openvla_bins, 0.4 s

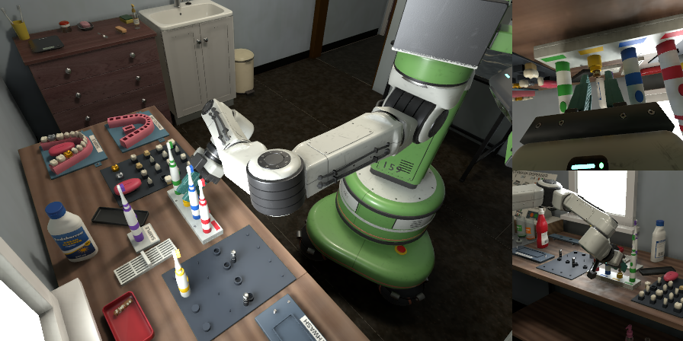R -192 62 880, -62 77 11, 59 56 -59, 26. Camera 711, 1 -73 -68

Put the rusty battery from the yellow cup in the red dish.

129 128 128 128 129 127 0
